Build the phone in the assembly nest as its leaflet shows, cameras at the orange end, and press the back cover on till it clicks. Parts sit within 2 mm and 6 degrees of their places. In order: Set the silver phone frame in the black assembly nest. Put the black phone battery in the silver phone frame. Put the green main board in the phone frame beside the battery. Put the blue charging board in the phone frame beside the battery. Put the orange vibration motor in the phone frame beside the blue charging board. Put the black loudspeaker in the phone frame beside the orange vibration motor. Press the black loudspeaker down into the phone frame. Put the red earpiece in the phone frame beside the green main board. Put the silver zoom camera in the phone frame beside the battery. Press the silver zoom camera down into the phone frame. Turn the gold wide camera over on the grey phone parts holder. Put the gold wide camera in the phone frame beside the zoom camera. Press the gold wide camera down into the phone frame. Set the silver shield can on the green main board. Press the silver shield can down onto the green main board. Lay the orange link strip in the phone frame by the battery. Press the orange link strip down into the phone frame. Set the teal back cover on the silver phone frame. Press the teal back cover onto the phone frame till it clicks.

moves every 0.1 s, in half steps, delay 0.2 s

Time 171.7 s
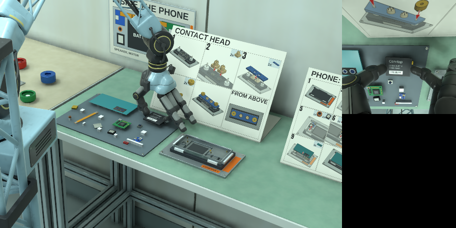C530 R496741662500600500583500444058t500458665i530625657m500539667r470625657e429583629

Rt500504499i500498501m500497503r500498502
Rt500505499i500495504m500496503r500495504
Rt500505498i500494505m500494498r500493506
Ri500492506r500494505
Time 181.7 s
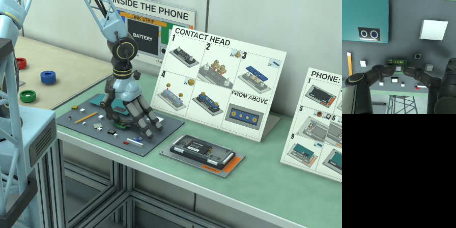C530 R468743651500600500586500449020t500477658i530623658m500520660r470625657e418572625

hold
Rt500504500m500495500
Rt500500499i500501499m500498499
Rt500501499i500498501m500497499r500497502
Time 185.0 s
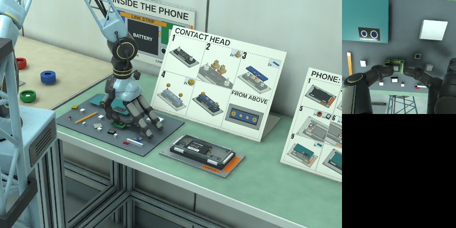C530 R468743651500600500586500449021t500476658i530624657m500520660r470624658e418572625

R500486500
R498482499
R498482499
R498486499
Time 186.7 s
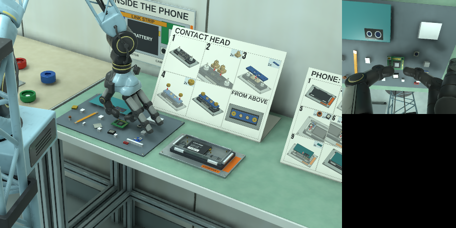C530 R468738652500600500586500449020t500477658i530624657m500520660r470625657e415569623

R497516501
R500516500
R500514500
R500510500
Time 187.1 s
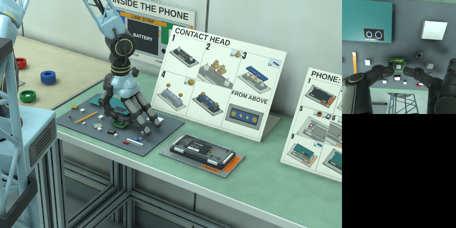C530 R467740652500600500586500448020t500477658i530624657m500520660r470625657e415571624

R500504500
R500502500
Rt500502500m500499500
Rt500505500m500495500
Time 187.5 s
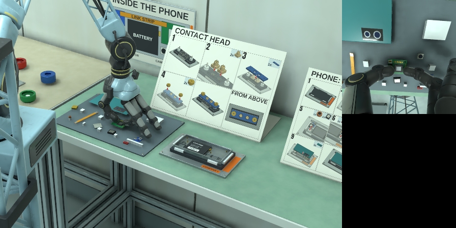C530 R467743652500600500586500448020t500477658i530624657m500520660r470625657e416572625

hold
Rt500504500m500495500
Rt500499500m500499500
Rt500500499i500498502m500497498r500496503
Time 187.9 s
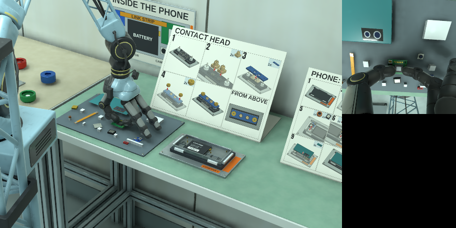C530 R467743652500600500586500448014t500480658i530624657m500517660r470625657e416572625

Ri500496504r500493506
Rt500502499i500494505m500496498r500493506
Rt500502500i500495504r500493506
Ri500496503r500494505
Rt500501500i500495503m500499500r500496503
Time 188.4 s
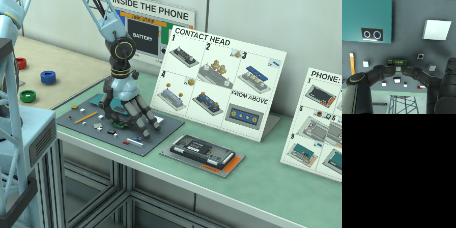C530 R467743652500600500586500448013t500480657i530622660m500516660r470620661e416572625

Rt500502501i500507494m500499501r500509492
Rt500504501m500497502
Rt500504501m500496501
Rt500504501m500496501
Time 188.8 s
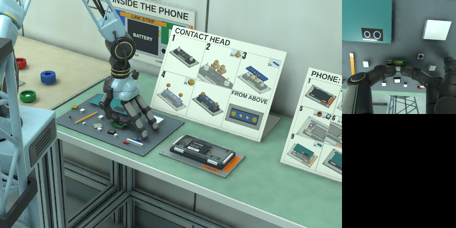C530 R467743652500600500586500448008t500482657i530616664m500513659r470615665e416572625

Rt500504500m500496500
Rt500504500
Rt500504500
Rt500501500m500499500
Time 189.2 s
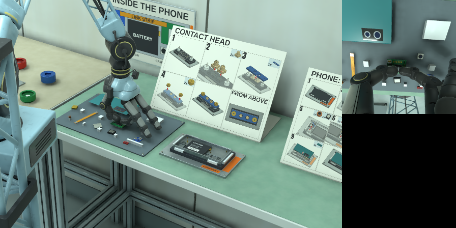C530 R467743652500600500586500448000t500486658i530624657m500509660r470624657e416572625

Rt500501499i500497502m500497499r500497503
Ri500494505r500495505
Ri500493506r500493506
Ri500493505r500493506
Ri500492506m500497499r500496503
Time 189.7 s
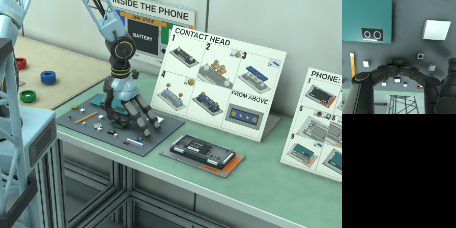C530 R467743652500600500586500448000t500488658i530622659m500508660r470623659e416572625

R500498500r500496503
R500494500i500496503
R498490499t500500499i500499500m500499499r500499500
R497490501t500496500i500506496m500505500r500505496
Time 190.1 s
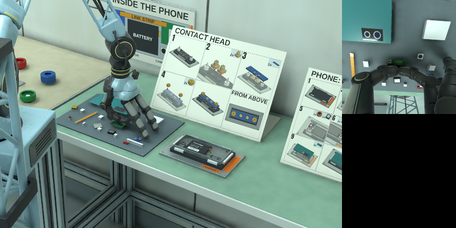C530 R467742652500600500586500448000t500488658i530613666m500508660r470616664e416572625

R497492501t500491500i500512491m500511500r500509493
R497498501t500491500m500512500r500509492
Ri500507494
hold
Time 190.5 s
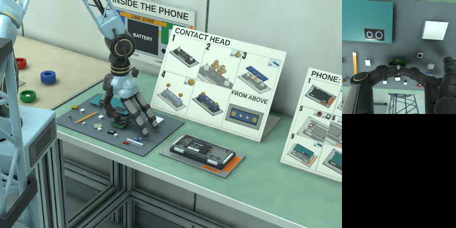C530 R467741652500600500586500448004t500484658i530618663m500511660r470619662e415571624

Rr500505496
Rr500505496
hold
hold
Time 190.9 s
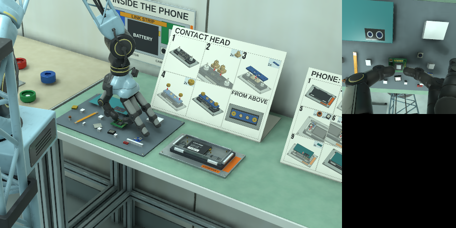C530 R466741652500600500586500448018t500478657i530624657m500520660r470620661e415571625

hold
R500504500
R501508498
R501510498
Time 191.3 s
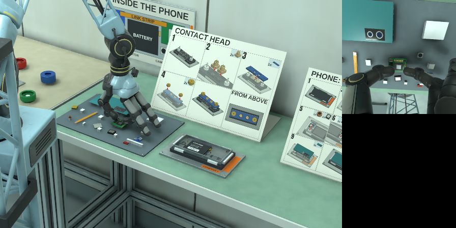C530 R466741652500600500586500448019t500478657i530625657m500520660r470625657e415571625

R500508500
R500506500
hold
hold
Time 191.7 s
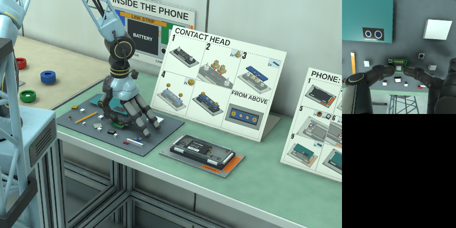C530 R466743652500600500586500448019t500478657i530625657m500520660r470625657e416572625

R500500500t500502500m500499500
Rt500505500m500495500
hold
Rt500504500m500495500
Rt500499500m500498499
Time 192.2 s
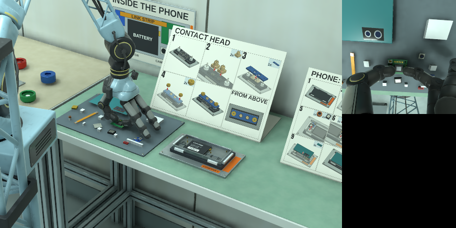C530 R466743652500600500586500448015t500480657i530625657m500518660r470625657e416572625

Rt500500499i500495504m500497498r500497503
Ri500493506r500495504
Rt500502499i500493506m500497499r500494505
Ri500492506m500497499r500495504
Rr500493505
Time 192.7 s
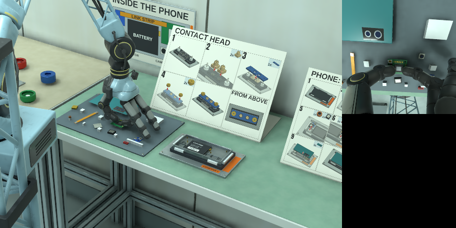C530 R466743652500600500586500448014t500479658i530621660m500517660r470622659e416572625

Ri500495504
Ri500496502r500494504
R500496500
R501488498
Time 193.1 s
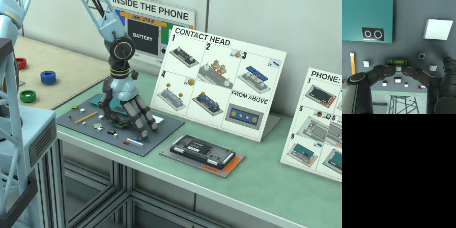C530 R466743652500600500586500448014t500480658i530614666m500517660r470615665e416572625

R504474497
R510462494r500498501
R529460485
R551464471
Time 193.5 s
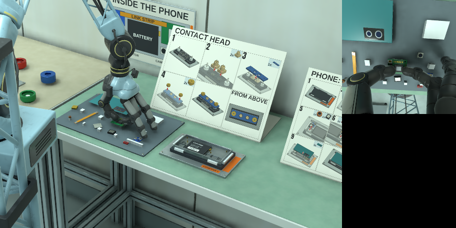C530 R467740652500600500586500448014t500480658i530610667m500517660r470612667e415570624

R577474459
R590482452500502500500
R596490448
R597496446
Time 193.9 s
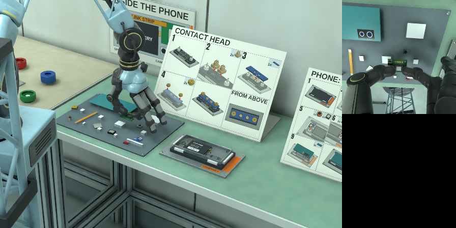C530 R474734648500600500586500448014t500480658i530610667m500517660r470610668e420566620

R597500446e563510488
R596500448
R596498448
R597500446
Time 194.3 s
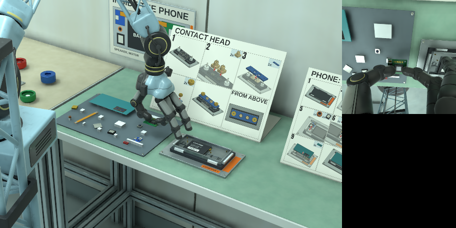C530 R496732636500600500585501448014t500480658i530610667m500517660r470610668e434566616

R597500446
R596500448499500497500
R596500448
R593504449
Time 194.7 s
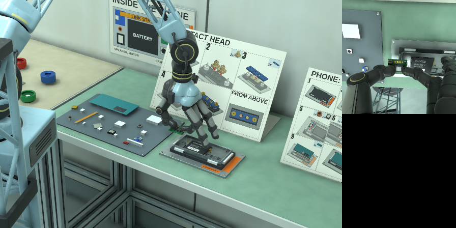C530 R516732625499600500585501448014t500480658i530610667m500517660r470610668e449569612

R584506454
R573506459
R555510469
R542512478
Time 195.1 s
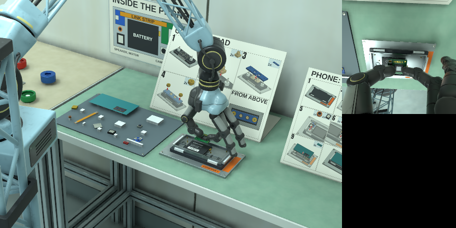C530 R535733615500600500585500448014t500480658i530610667m500517660r470610668e462574608

R523512489
R509510495
R503506499
hold
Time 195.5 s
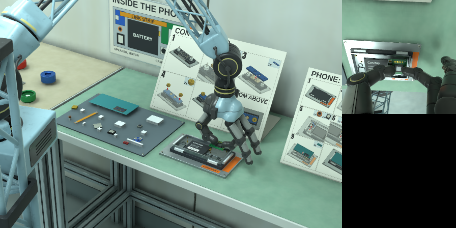C530 R544735610500600500585500448014t500480658i530610667m500517660r470610668e469578606

hold
hold
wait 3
R498506499501500503500
R496514498
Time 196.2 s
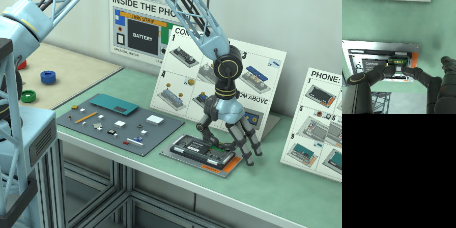C530 R545736609500600500585500448014t500480658i530610667m500517660r470610668e469578606

R498516499502502501500
R498514499
R498510499
hold
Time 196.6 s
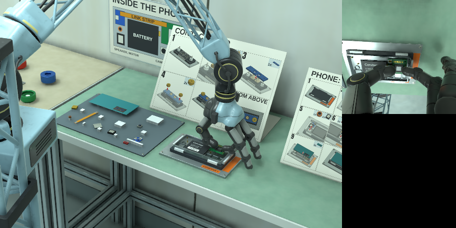C530 R544738610499600501585501447014t500480658i530610667m500517660r470610668e471579605

R500504500
Rm500498499e497506507
Rt500501500m500499500
Rt500499500m500501500
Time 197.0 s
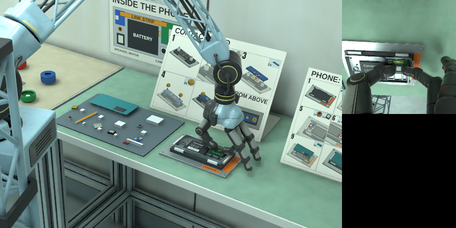C530 R544740609500600501585501447014t500480658i530610667m500517660r470610668e471580605

hold
Rt500498500m500502500
Rt500498500i500505497m500503500r500505497
Ri500508495r500508495
